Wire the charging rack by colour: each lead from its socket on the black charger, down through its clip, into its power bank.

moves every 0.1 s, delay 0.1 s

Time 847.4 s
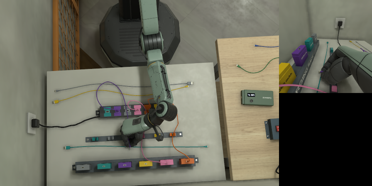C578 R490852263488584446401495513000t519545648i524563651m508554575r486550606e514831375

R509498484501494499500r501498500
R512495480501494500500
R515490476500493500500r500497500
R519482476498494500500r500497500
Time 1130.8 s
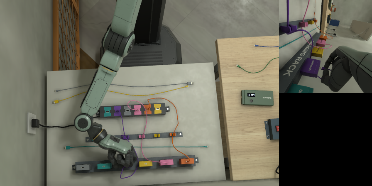C578 R486827237516544412598483509000t522547628i526565631m508554576r486552568e481773355

hold
R500500500500501499500
R500500499499501498500
R499500498499501497500
R499500498498501496500
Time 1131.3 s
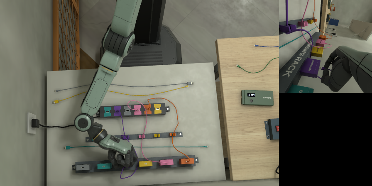C578 R486827237516543411598480508000t522547628i526565631m508554576r486552568e481773354

hold
R500501500499500498500
hold
hold
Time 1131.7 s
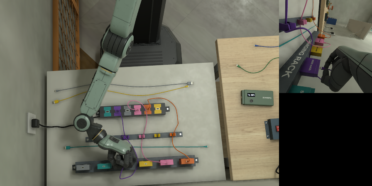C578 R486827236517540410597477508000t522547628i526565631m508554576r486552568e480772353

hold
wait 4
R500501500
hold
hold
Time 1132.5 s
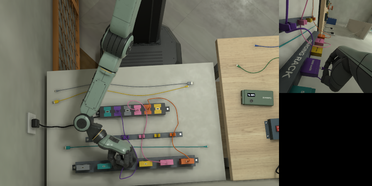C578 R486827236517540410597477508000t522547628i526565631m508554576r486552568e480772353

hold
hold
R500501499
hold
R500501500
